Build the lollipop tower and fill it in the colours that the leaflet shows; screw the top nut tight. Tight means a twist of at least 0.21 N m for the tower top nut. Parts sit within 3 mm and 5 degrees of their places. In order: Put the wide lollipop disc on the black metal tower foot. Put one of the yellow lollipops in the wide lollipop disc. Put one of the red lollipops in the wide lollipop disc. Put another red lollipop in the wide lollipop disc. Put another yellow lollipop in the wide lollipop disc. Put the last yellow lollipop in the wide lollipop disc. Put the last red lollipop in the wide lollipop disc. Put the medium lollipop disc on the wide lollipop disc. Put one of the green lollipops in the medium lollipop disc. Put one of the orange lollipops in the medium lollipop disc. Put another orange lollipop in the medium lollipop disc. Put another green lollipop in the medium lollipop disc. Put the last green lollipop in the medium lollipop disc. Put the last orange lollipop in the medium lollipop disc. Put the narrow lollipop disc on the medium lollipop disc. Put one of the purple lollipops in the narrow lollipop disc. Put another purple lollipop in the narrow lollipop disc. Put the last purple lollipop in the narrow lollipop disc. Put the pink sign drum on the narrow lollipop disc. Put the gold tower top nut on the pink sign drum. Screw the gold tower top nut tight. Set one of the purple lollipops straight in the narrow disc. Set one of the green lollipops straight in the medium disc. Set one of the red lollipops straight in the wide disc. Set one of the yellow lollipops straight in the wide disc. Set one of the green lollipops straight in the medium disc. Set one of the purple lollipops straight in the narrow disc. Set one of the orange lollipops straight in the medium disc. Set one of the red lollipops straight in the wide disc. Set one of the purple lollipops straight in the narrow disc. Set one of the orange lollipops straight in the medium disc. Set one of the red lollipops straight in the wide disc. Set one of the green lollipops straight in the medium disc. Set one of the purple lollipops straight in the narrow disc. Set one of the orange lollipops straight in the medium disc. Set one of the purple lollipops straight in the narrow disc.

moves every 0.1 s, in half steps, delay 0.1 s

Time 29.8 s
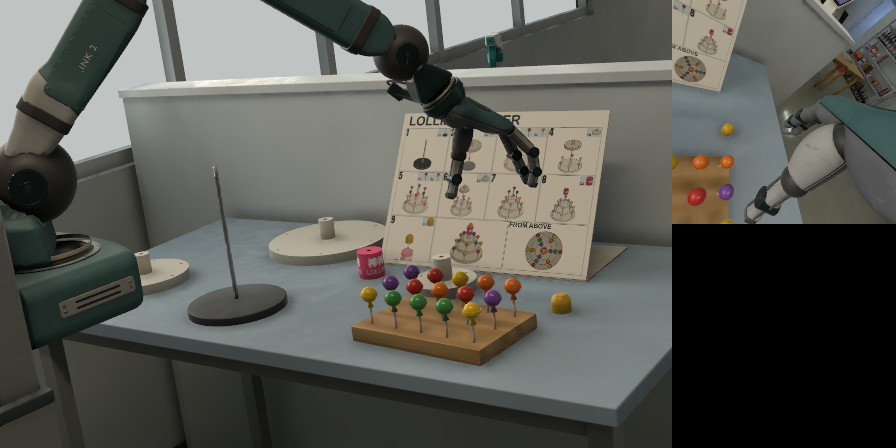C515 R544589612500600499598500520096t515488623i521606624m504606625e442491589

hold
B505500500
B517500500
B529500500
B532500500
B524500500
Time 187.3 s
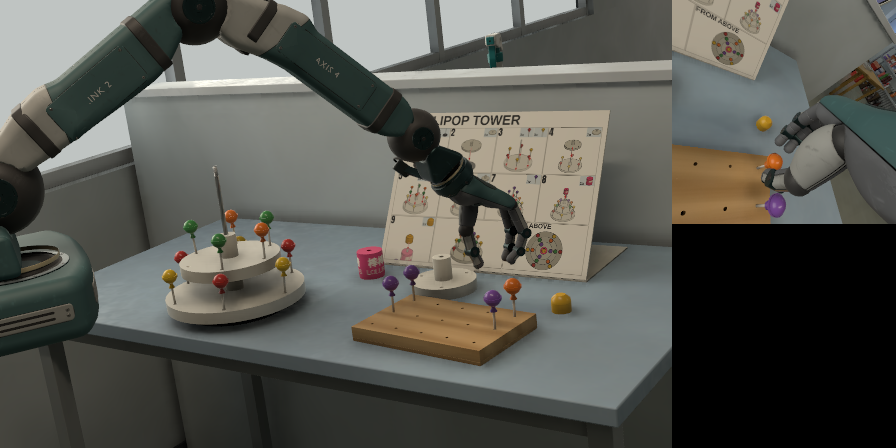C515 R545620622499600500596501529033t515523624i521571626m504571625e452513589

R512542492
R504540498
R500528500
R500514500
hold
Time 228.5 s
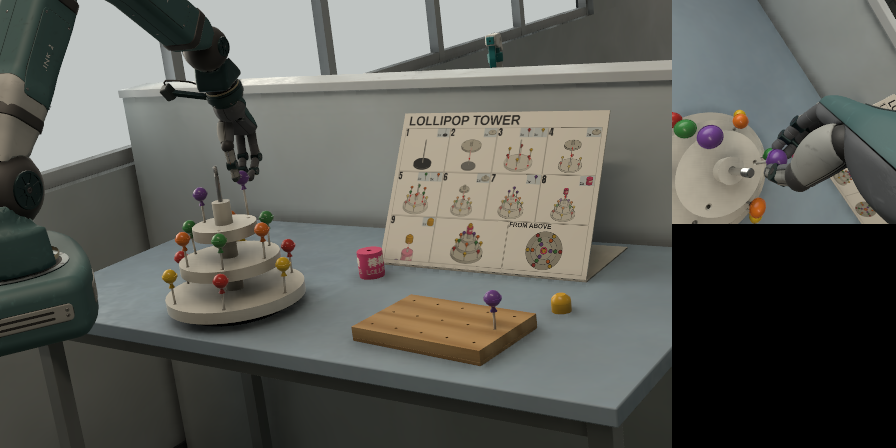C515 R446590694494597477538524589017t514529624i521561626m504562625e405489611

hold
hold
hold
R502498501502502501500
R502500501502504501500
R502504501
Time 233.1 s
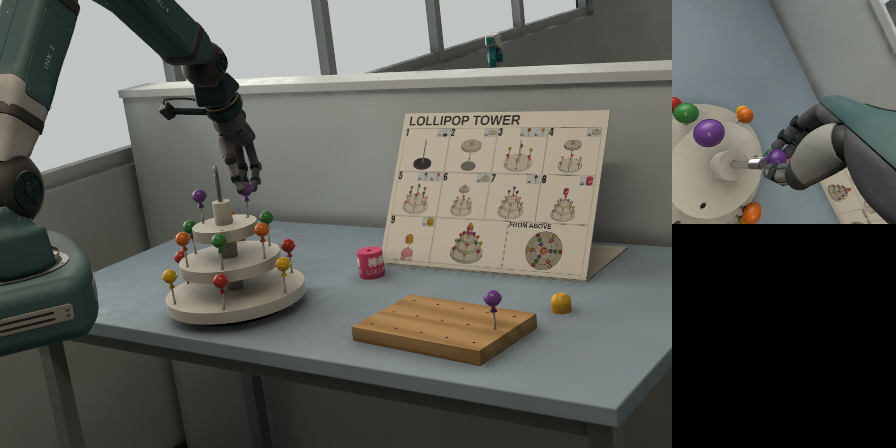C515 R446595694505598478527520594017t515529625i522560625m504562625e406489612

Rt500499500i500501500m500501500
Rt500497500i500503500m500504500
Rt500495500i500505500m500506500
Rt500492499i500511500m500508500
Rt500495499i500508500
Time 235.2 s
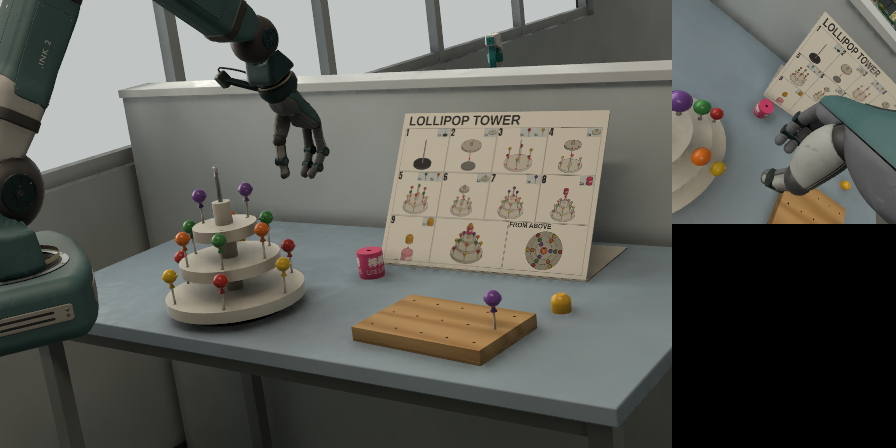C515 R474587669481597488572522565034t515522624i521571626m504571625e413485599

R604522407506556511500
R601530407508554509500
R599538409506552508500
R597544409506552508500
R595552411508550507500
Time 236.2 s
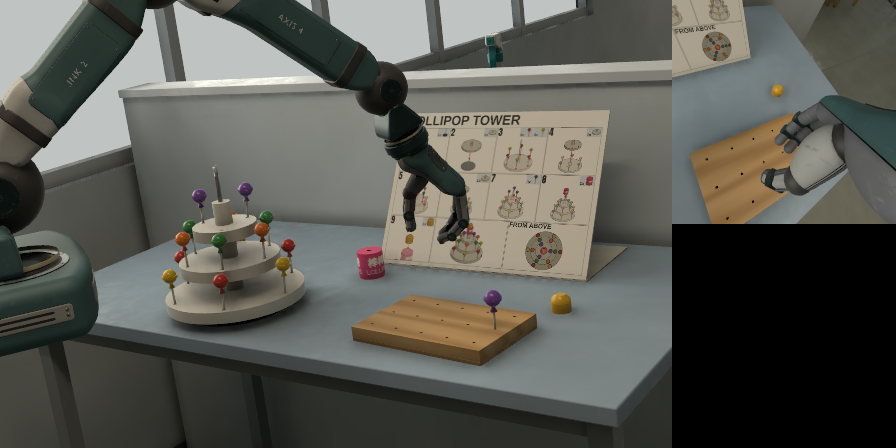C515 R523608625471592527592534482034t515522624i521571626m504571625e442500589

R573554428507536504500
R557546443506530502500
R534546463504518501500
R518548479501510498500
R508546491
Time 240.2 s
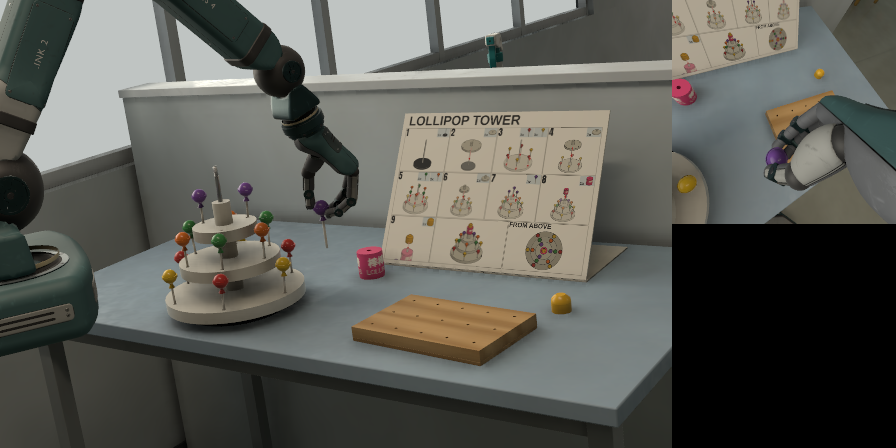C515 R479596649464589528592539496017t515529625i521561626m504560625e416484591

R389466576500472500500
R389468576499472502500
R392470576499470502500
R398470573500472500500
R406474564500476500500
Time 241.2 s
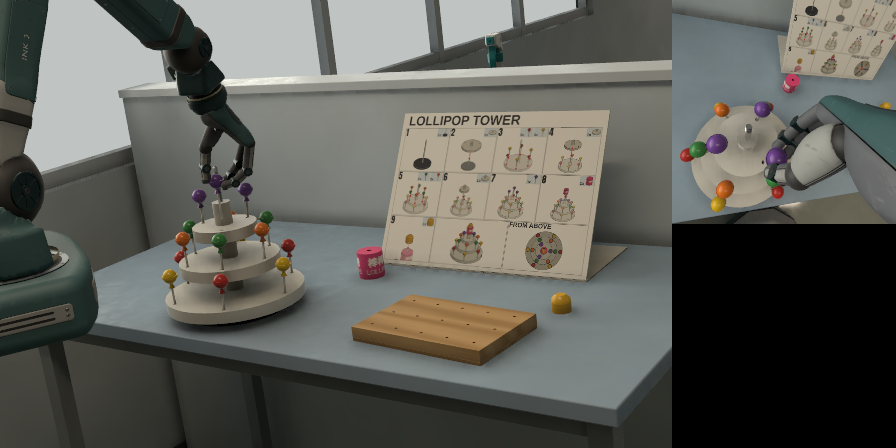C515 R438587676456589511587539532017t514529625i521561626m504560625e399480595

hold
R500500500500500500500
R500498500
hold
R499502502500494497500
R496504502500488497500
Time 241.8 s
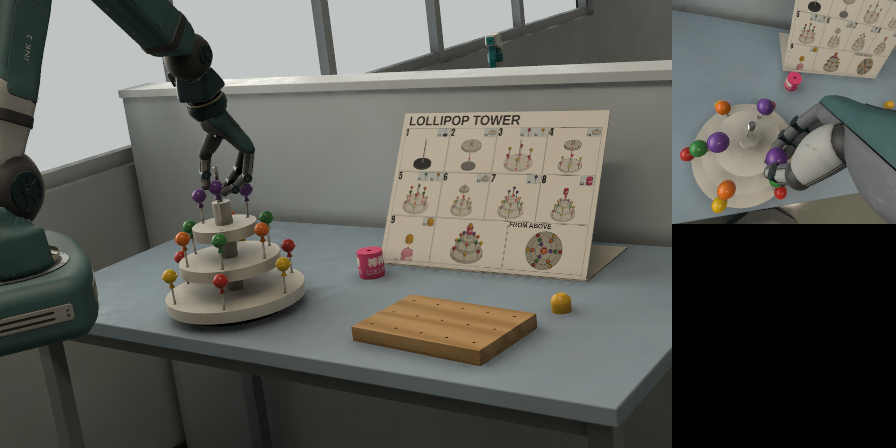C515 R437589677456589511586539532017t514529625i521561626m504560625e400481596

R495504503498488496500
R496502502498488496500
R497502500498492499500
Rt502510498m500498500
hold
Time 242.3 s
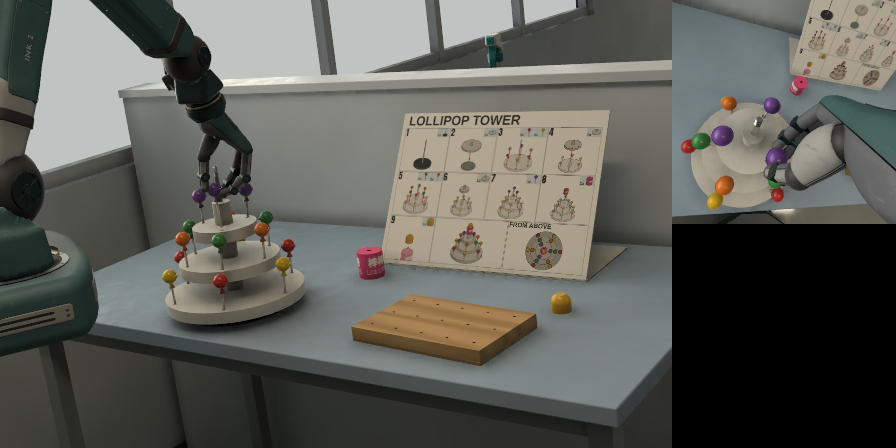C515 R436590677457590506584537540017t514529625i521561626m504560625e400481597

hold
R500500500504500498500
R500500500505498497500
R500502500
R498508499
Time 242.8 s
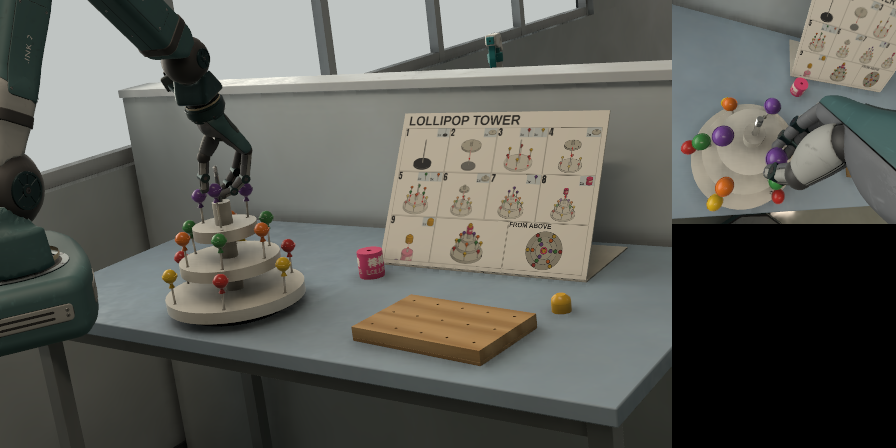C515 R436590677459591507584535541017t515529625i521561626m504560626e400481597

R500512500
R500510500
hold
hold
hold
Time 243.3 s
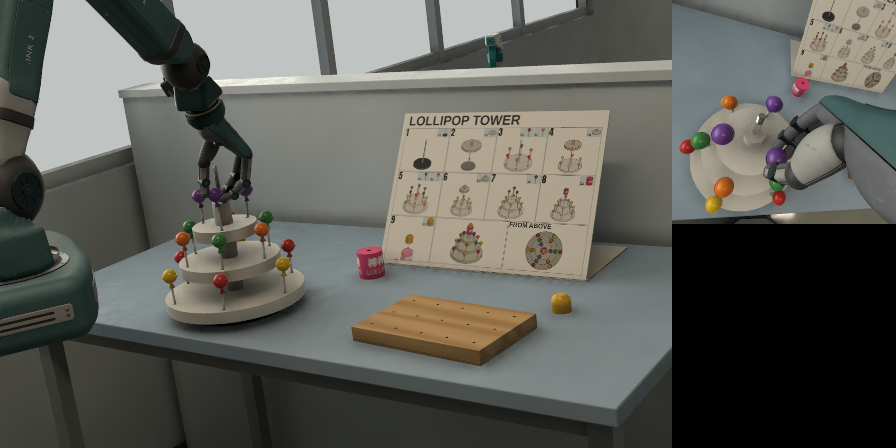C515 R436592677459591507584535541017t515529625i521561626m504560626e400481598

R500504500500498500500
R500508500497496500500
R500510500
R500508500
R497506497
R495504496
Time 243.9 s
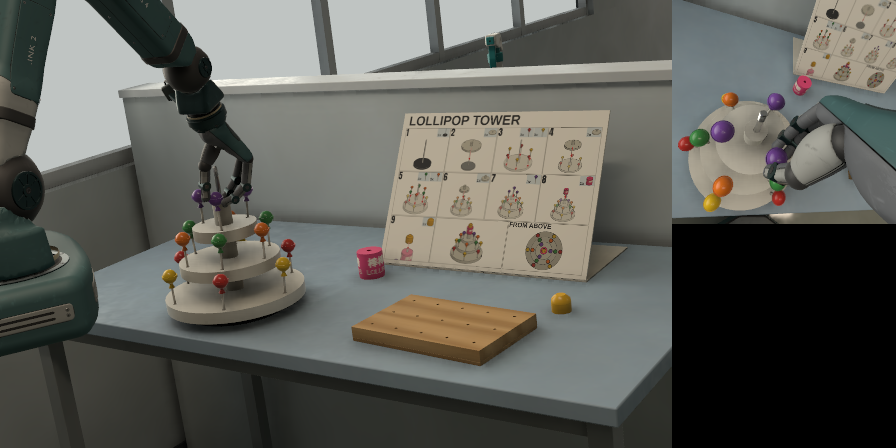C515 R436594677459591505583536542017t515529625i521561626m504560626e401482599

hold
hold
R500502500
hold
hold
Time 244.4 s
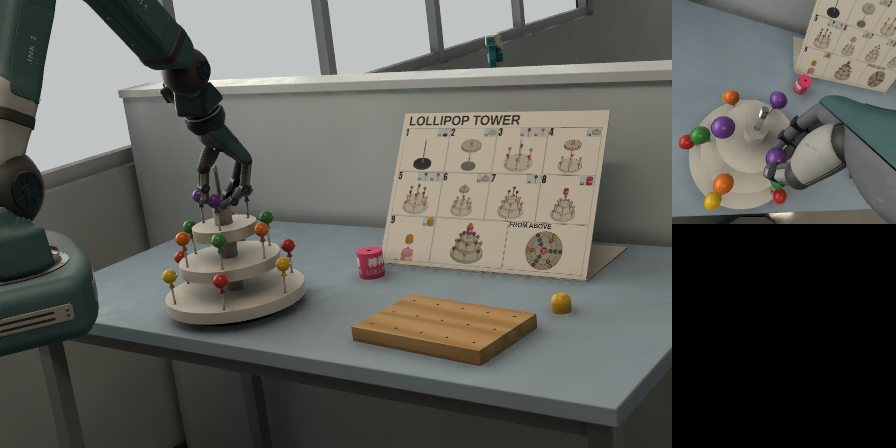C515 R436595676458591505583536542017t515529625i521561626m504560626e401482599

hold
R499500502498496499500
R497500500498492499500
R497500500498490499500
R497500500498492499500
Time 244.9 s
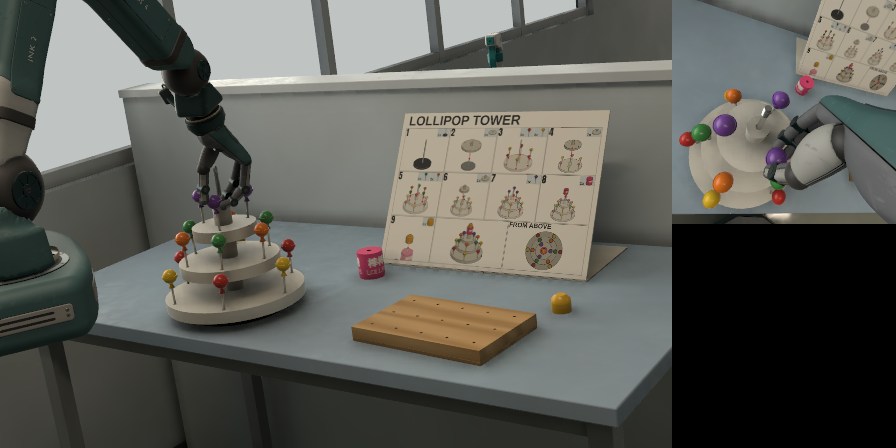C515 R435595677459591503582535546017t515529625i521561626m504560626e401482599

R500500500
R500500500500498500500
hold
hold
R500500500500498500500
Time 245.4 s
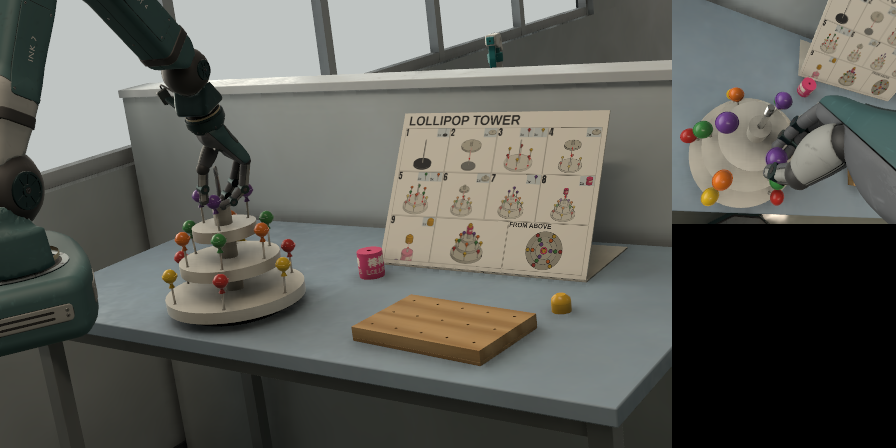C515 R435595677460592501581535547017t515529625i521561626m504560626e401482599

R500500500498496499500
R500500500498496499500
R501500498498496499500
hold
hold
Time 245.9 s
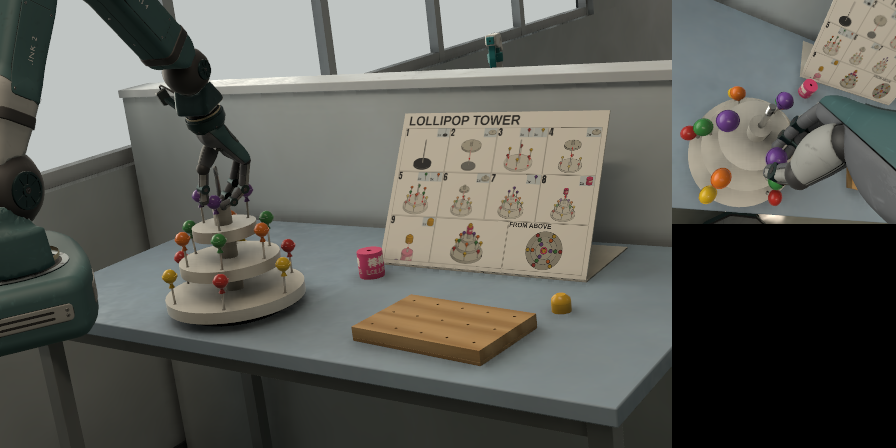C515 R435595676461592499580535550017t515529625i521561626m504560626e401482600

hold
R500498500498496499500
R500498500497492497500
R499500502497490497500
R499500502497490497500
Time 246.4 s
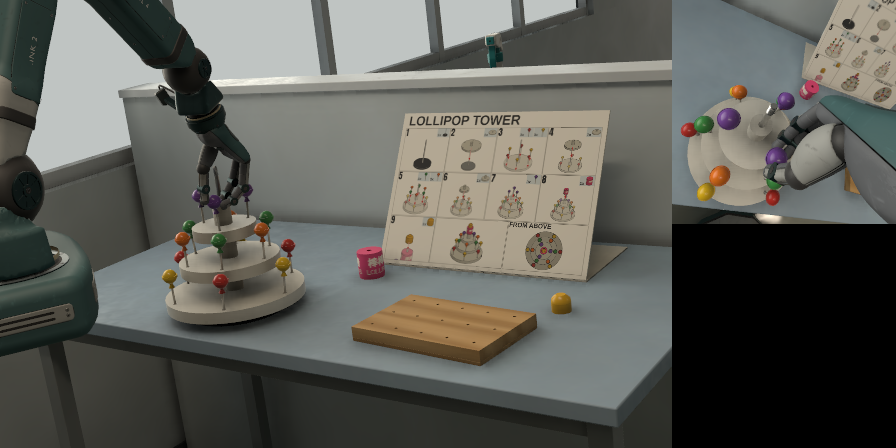C515 R435595676461592496578535552017t515529625i521561626m504560626e401482600

hold
hold
hold
Rt501507498i500494498
Rt500502500i500498500m500499500
Rt500499500i500501500m500501500
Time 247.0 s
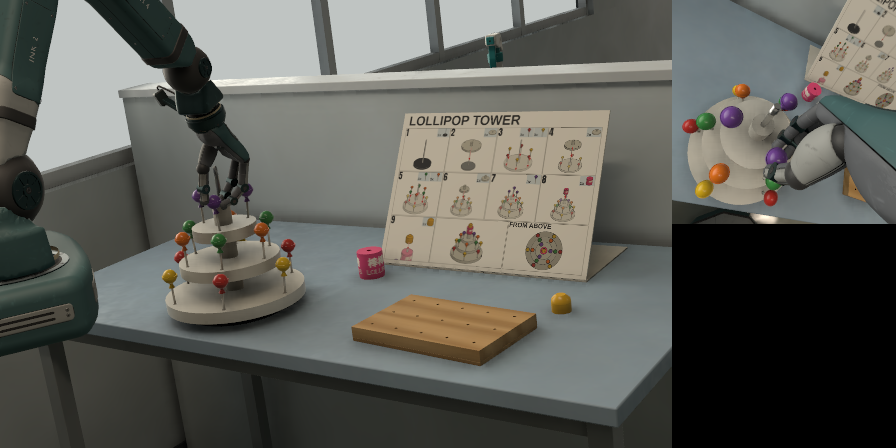C515 R435595677462592494576534555017t515529625i521561626m504560626e401482600

Rt500497500i500503500m500504500
Rt500495500i500505500m500506500
Rt500491499i500511499m500511499
Rt500495499i500508499m500508499
Rt500499499i500505499
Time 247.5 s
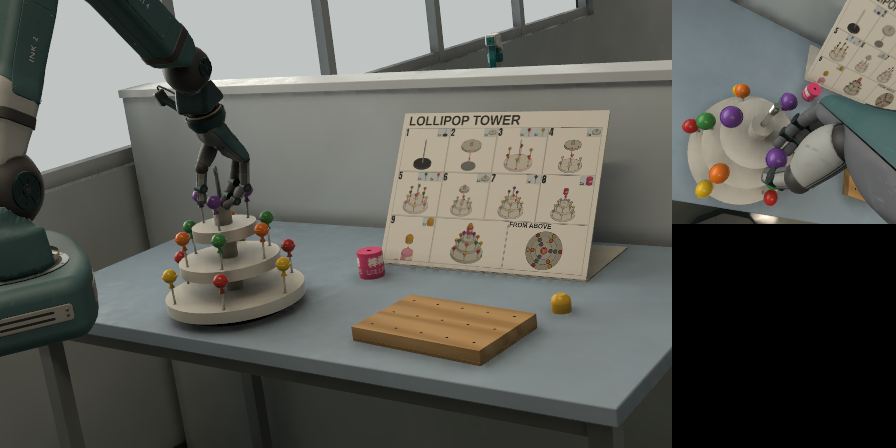C515 R435595676462592494576535555032t515522625i521569626m504569625e401482600

Rm500501500
Ri500499500
R500498500
R500484500
R503468500
R507460504501500498500
R516462509503498497500
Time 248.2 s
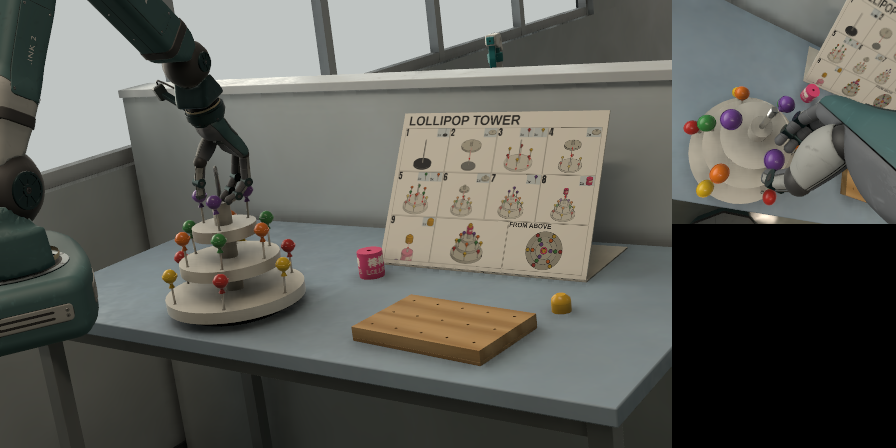C515 R436592676462592494576534555034t515522624i521571625m504571625e400481599

R537476521502496494500
R556490533505494491500
R578500544506490487500
R593504551507488485500
R601514555507488482500
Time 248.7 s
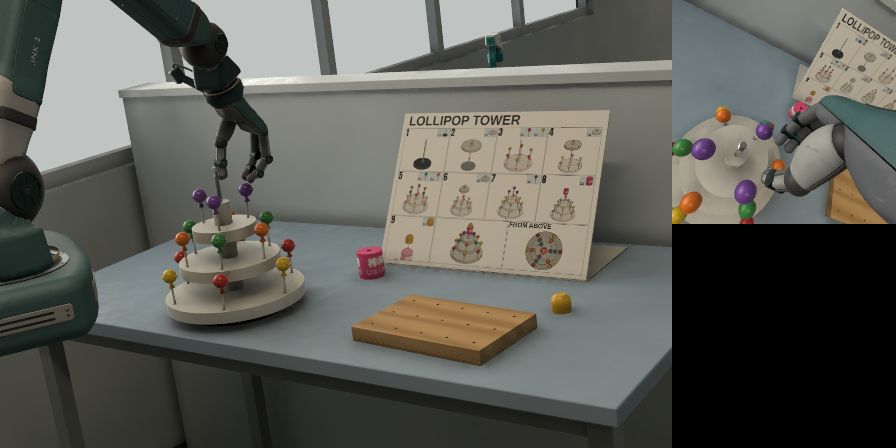C515 R448586683469595496576527560034t515522624i521571625m504571625e404484601

R599528556507488482500
R595544552507488482500
R590560548507488482500
R584572543506488484500
R577580542504488483500
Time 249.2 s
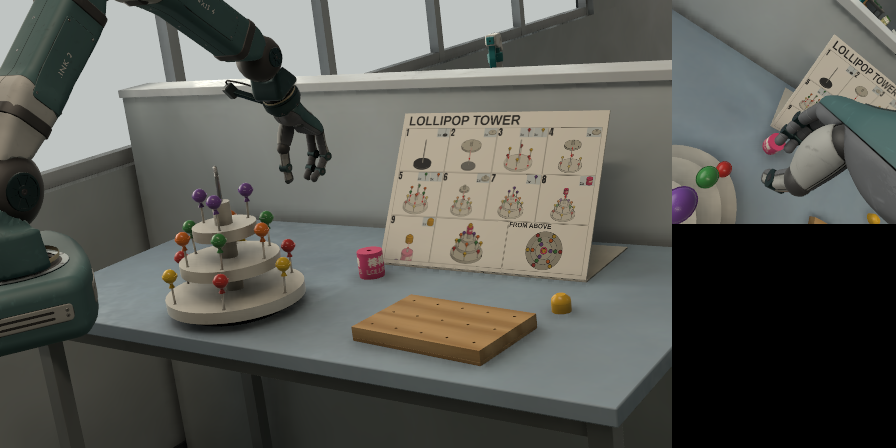C515 R474596698484599498571513569034t515522624i521571625m504571625e418497615

R575584541504490483500
R572582538505490485500
R559576532503492487500
R546566523503494490500
R526550512504496493500
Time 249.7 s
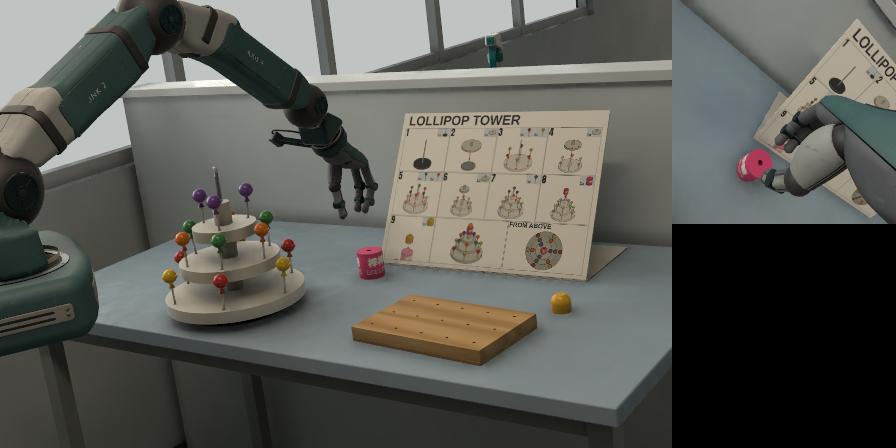C515 R493617708497600499565503576034t515522624i521571625m504571625e431518626

R512538505
R503520500
R500506500
hold
hold
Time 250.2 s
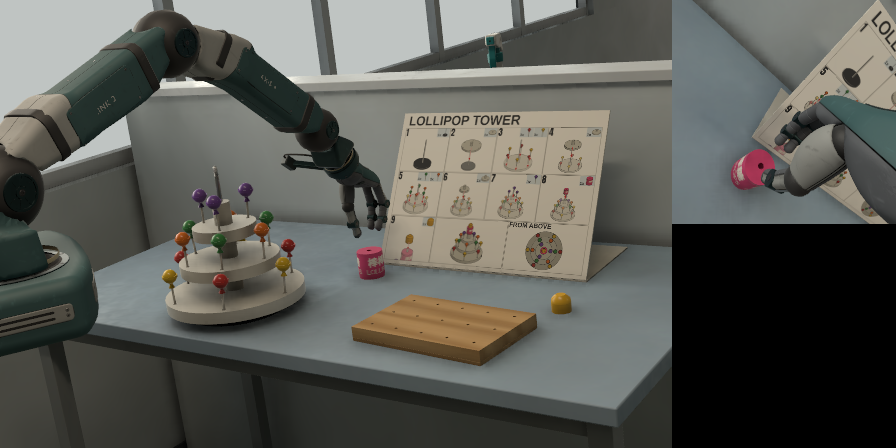C515 R497625710500600500564500577034t515522624i521571625m504571625e434525628

Rt500487500i500513500m500513500
Rt500484500i500517500m500516500
Rm500514500
hold
hold
hold
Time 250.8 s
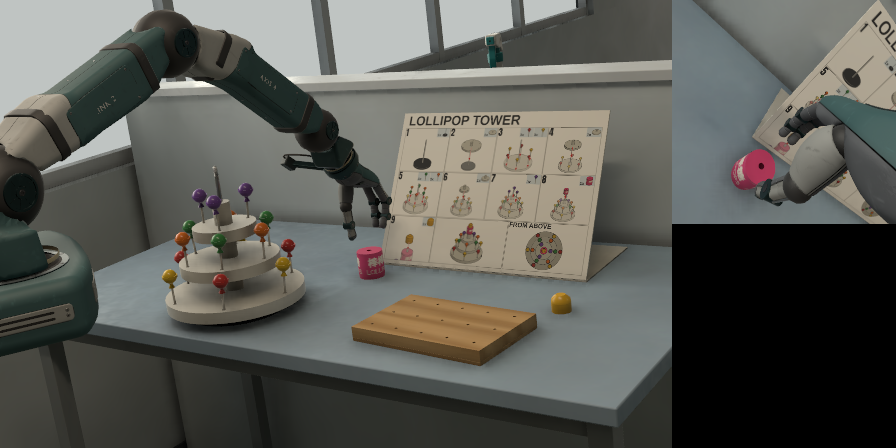C515 R497625710500600500564500577064t515507624i521587625m504587625e434525628

hold
hold
R500508500
R500520500
R501534498
R501548498
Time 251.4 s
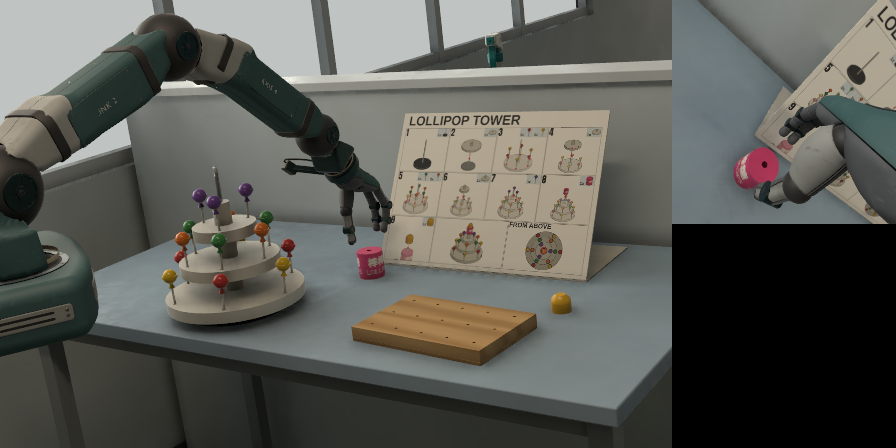C515 R497628710500600500564500577066t515506624i521588625m504587625e434527629

R500550500
R500538500
R500522500
R500508500
hold
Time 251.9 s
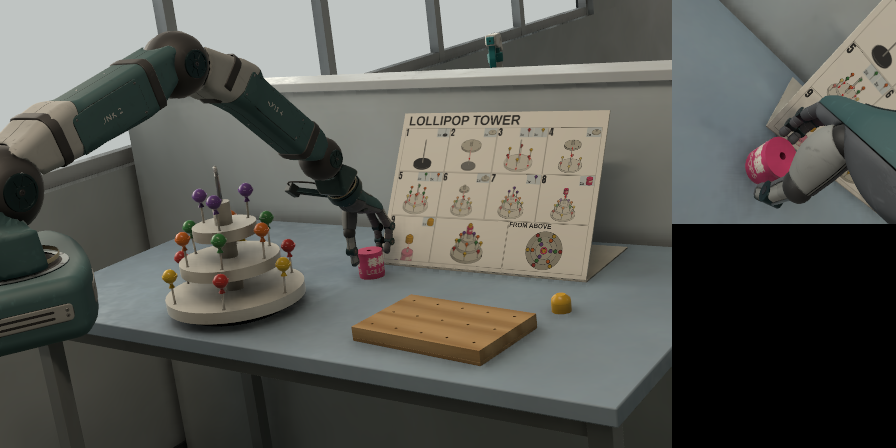C515 R497638710500600500564500577066t515506624i521588625m504587625e436533631

hold
R501500498t500507500i500494500m500495500
hold
Rm500495500
Rt500505500i500495500m500495500
Rt500504500i500495500m500495500
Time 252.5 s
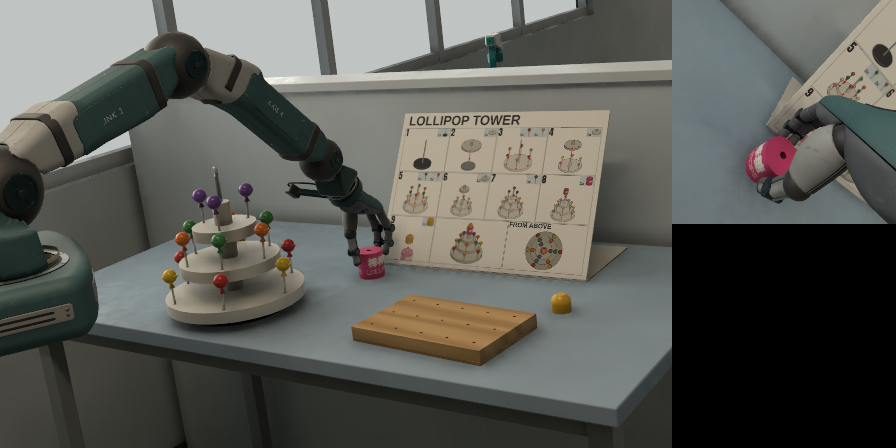C515 R497638710500600500564500577054t515513624i521582625m504582625e436534631

Rt500504500i500495500m500495500
Rt500504500i500495500m500495500
Ri500495500m500495500
Rt500504500i500495500m500495500
Rt500499500i500501500m500495500
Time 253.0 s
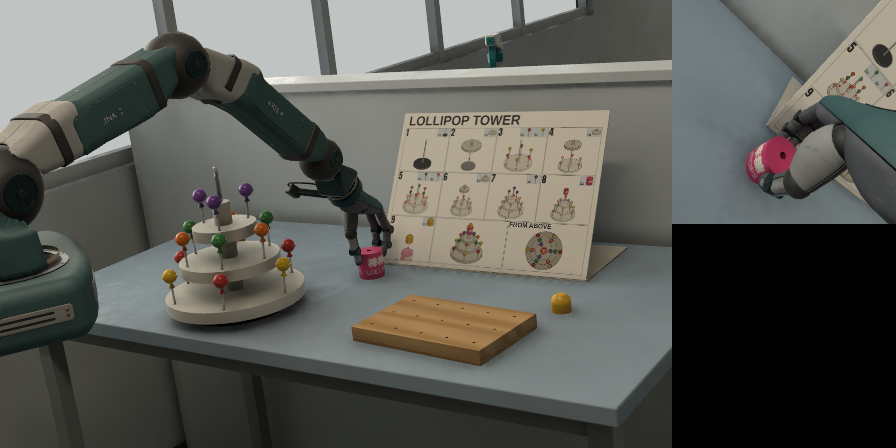C515 R497638710500600500564500577043t515517624i521575625m504575625e436534631

Ri499500500m499500500
Rt501506499i499496499m500499499
Rt501514498i500492499m500498499
Rt501517497i500490498m501496498
Rm500495499
Ri499489498m500494499
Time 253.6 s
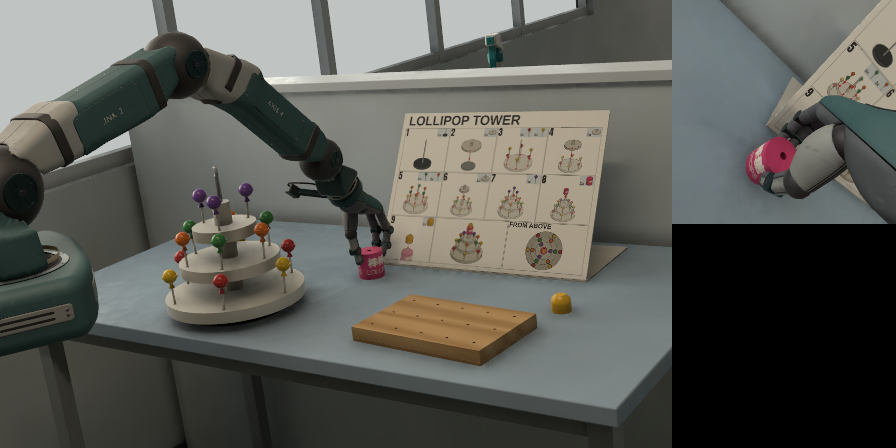C515 R497638710500600500564500577040t515519624i521574625m504573625e436534631

hold
Rt501515498
hold
R500490500
R500472500
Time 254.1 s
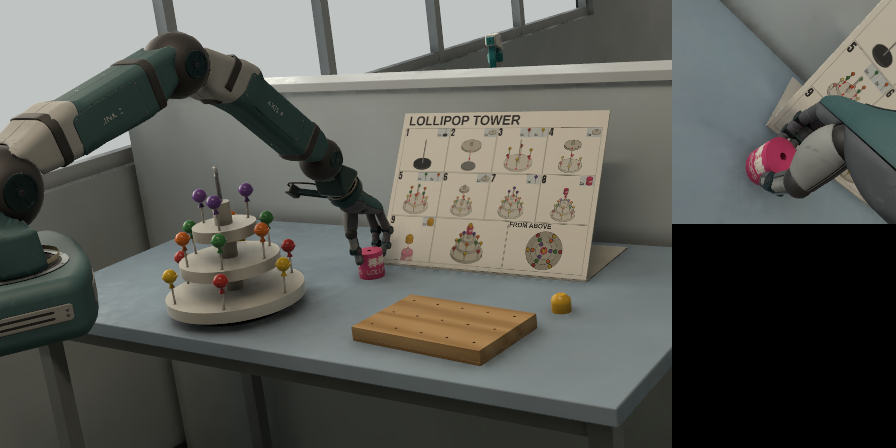C515 R497638710500600500564500577039t515519624i521573625m504573625e436534631

R498446499
R496416499
R490394497
R480382493500498500500
R465380486500496500500
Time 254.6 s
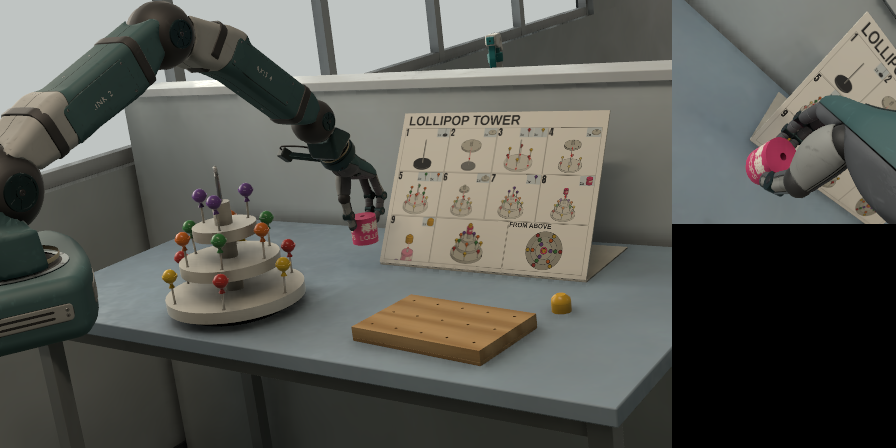C515 R496618710500600501564499577039t515519624i521573625m504573625e432522627

R449384480499494502500
R431396475499494502500
R415408470499492502500
R405420466499490502500
R398430462499488502500
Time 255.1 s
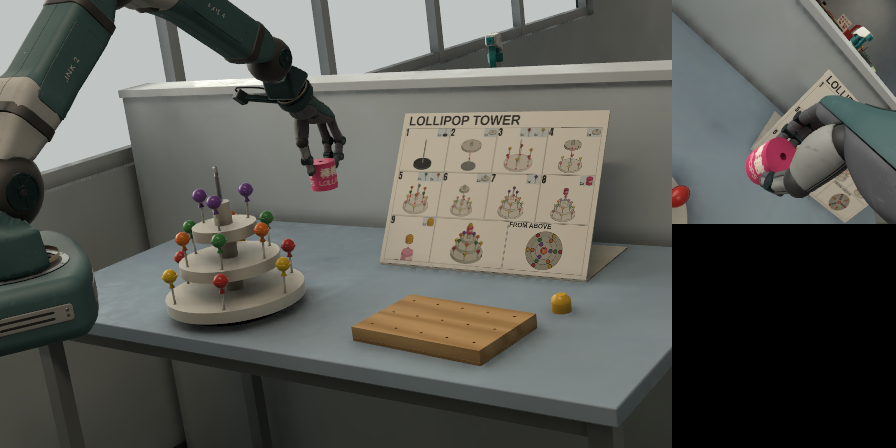C515 R478590703501600501559499580039t515519624i521573625m504573625e419498616

R392438463499488502500
R391442461499486502500
R392442463499486502500
R394444464499486502500
R405452469499486502500
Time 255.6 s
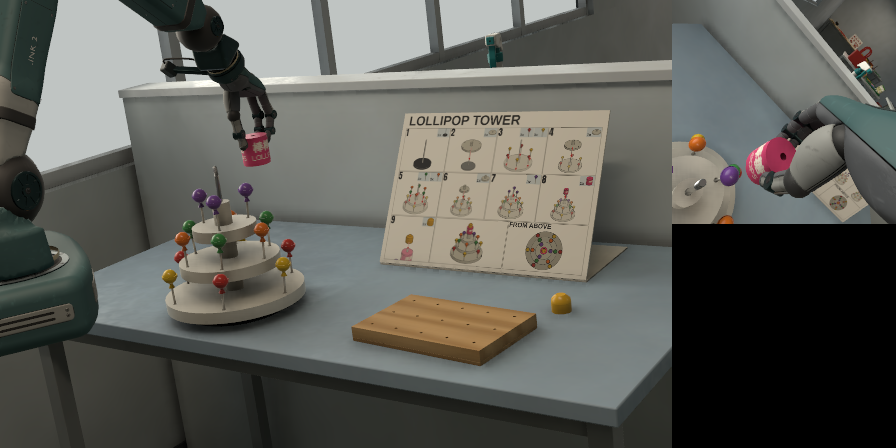C515 R450573693501600501549499587039t515519624i521573625m504573625e402482599

R424464475497488503500
R448484484497492503500
R470506492499496502500
R483514498
R493508502
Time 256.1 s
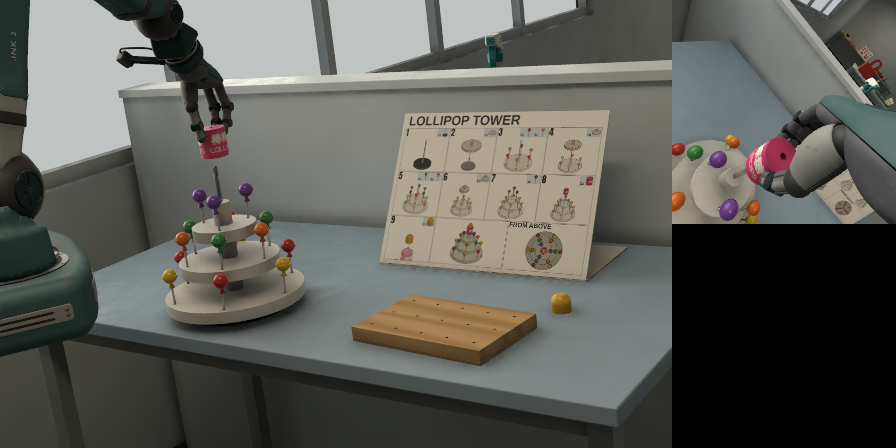C515 R436568688500600500543500590039t515519624i521573625m504573625e393477588

R497502500
hold
R500500500
R500504500500498500500
R499512502497498500500
R499516502497498500500
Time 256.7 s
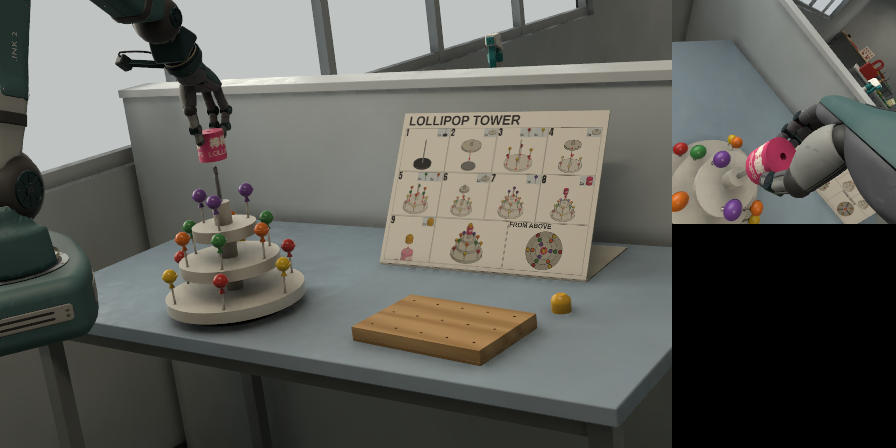C515 R435570688500600500542500591039t515519624i521573625m504573625e393477589

R500514503
R500510500
R501508498
R501510498t500516497m501495499
R500510500
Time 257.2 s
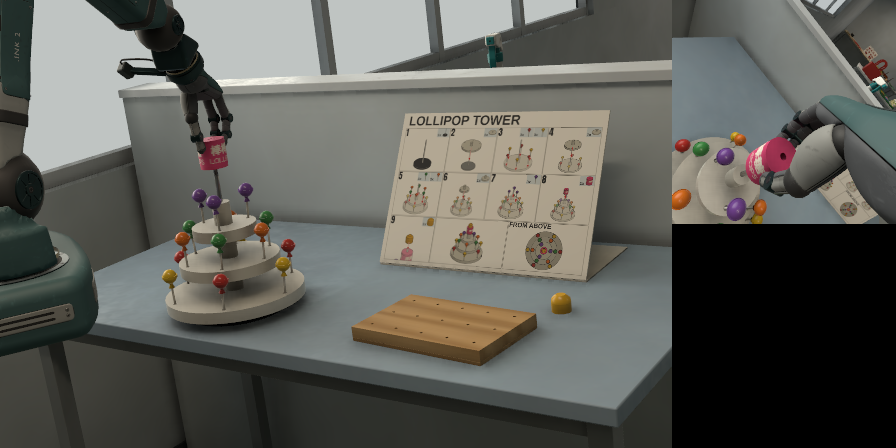C515 R435573688500600499541501591039t515519624i521573625m504573625e394478591

R500506500
R500502500
hold
hold
R500512500
R498528499
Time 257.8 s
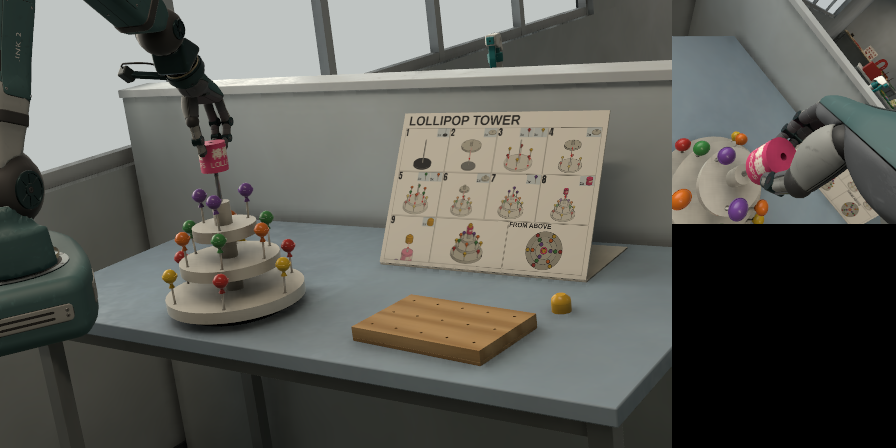C515 R435574688500600499541501591039t514519624i521573625m504573625e394478592

R498542499
R500550500
R501546498
R500532497501500498500
R500522497
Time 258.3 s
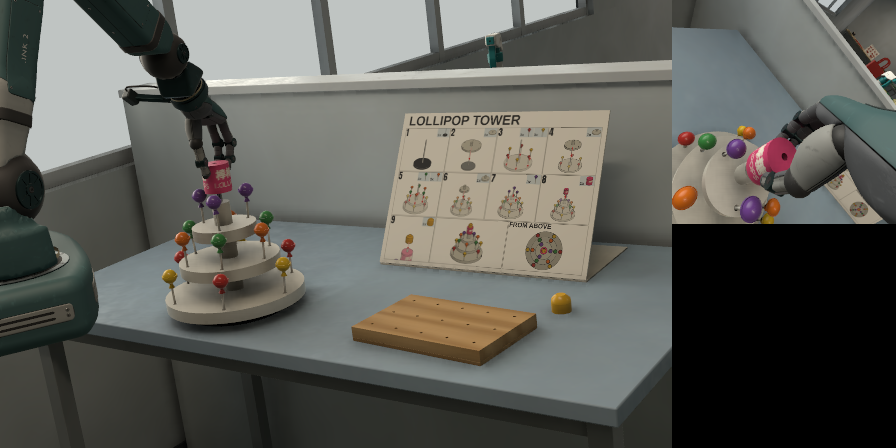C515 R435585689500600499541501591039t514519624i521573625m504573625e396480597

R500518500
R500510500
hold
Rt502515497i499491498m500494498
hold
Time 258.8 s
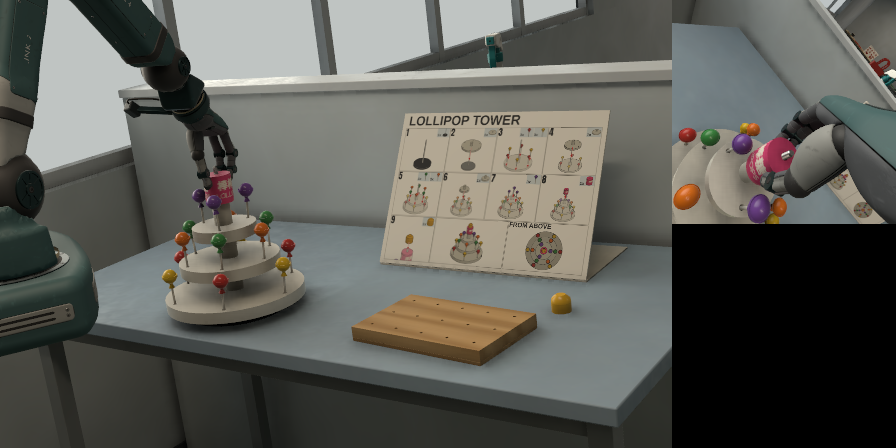C515 R435588688501600499541500591039t514519624i521573625m504573625e397481598

R500500500t502512498i500493499m500495499
Rt500504500i500498500m500499500
Rt499499500i500501500m500501500
Rt499497500i500503500m500503500
Rt499495500i500505500m500505500
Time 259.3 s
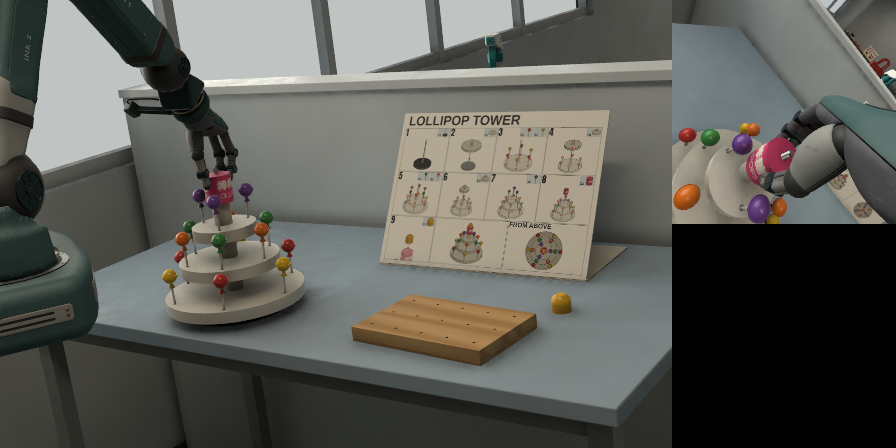C515 R435589689501600499541500591041t515518625i521574625m504574626e397481599

Rt500493500i500508500m500509500
Rt501496500i500506500m500506500
Ri500503500
R500498500
R500482500
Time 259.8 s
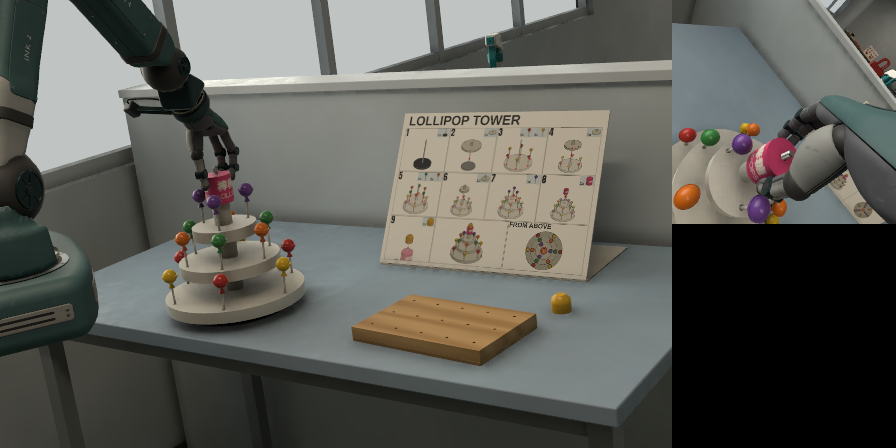C515 R435588689501600499541500591055t515512625i521581625m504582626e397481598

R500464500
R500444497
R501436498
R510452495
R523476491500504500500
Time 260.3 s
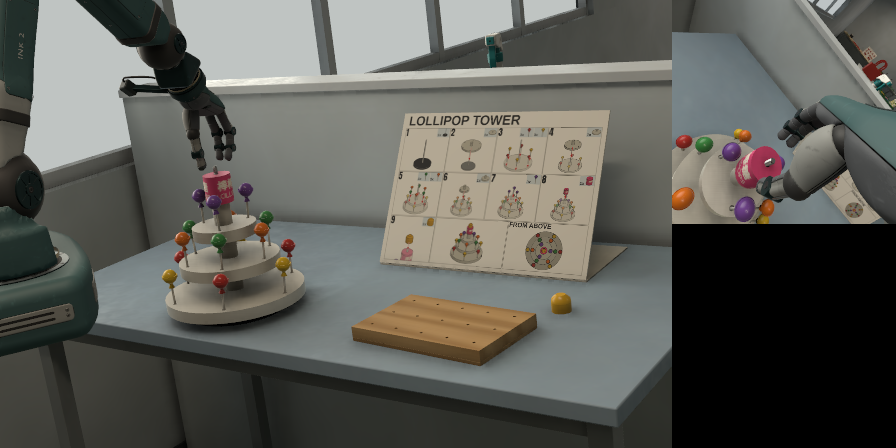C515 R435578688501600500541500591054t515512624i521581625m504582626e395479593

R546504484499510502500
R566522475499516502500
R590536466500520500500
R606540459501524498500
R613542455501524498500
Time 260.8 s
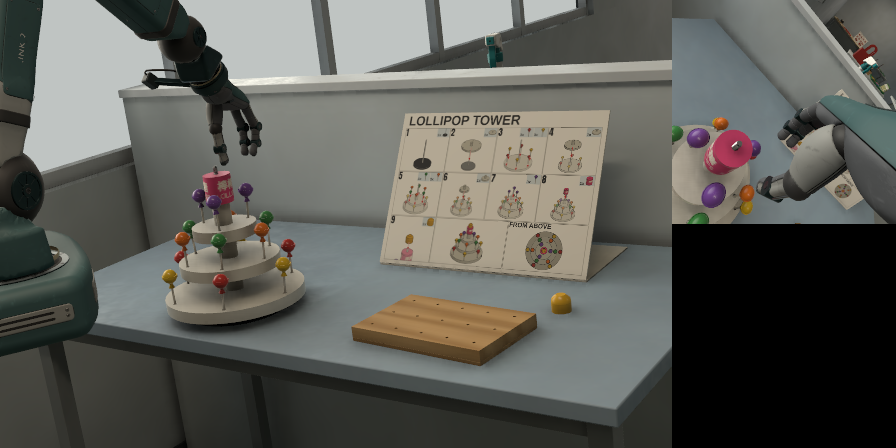C515 R449579683500600499551501586054t515512624i521581625m504582626e398479593

R613544455500524500500
R616544454500524500500
R616544454501524498500
R617542453501522498500
R617542453501522498500
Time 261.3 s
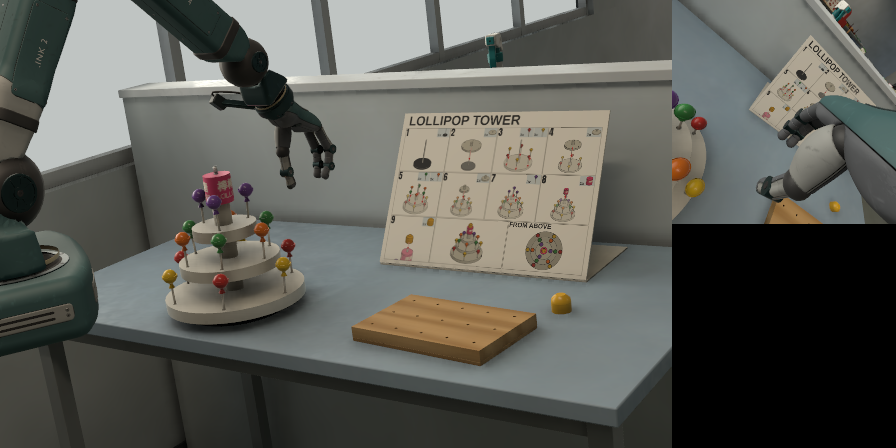C515 R478591672500600499569501572054t515512624i521581625m504582626e412485598

R616544454501520498500
R614544453500520497500
R615544452498518499500
R615544452500518500500
R614544453501518498500
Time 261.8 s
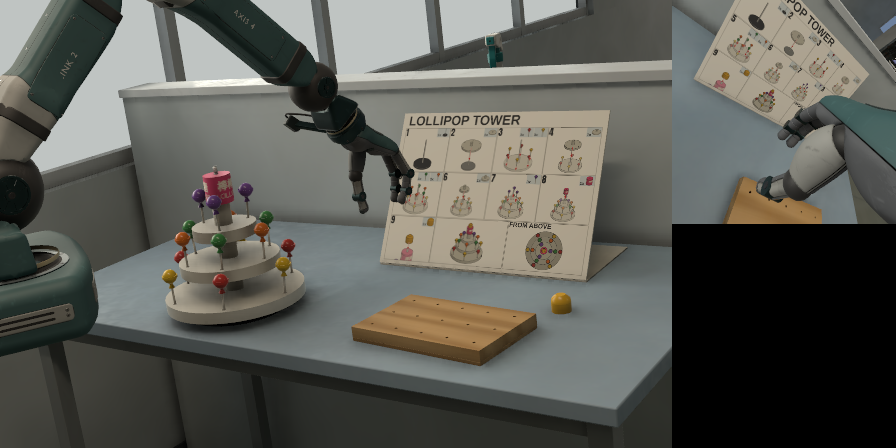C515 R508602660499600499582501558054t515512624i521581625m504582626e430496601

R613542455501518498500
R613542455501516498500
R613544455500514497500
R611544453500514497500
R611544453501514498500
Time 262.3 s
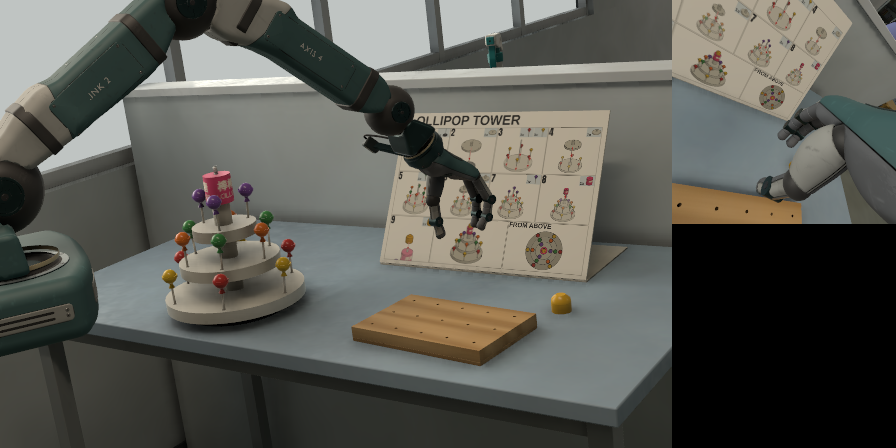C515 R538614648499600499590501544054t515512624i521581625m504582626e448513600

R612544456503514497500
R607542458501512496500
R588538465500508497500
R565536474500506497500
R537536484
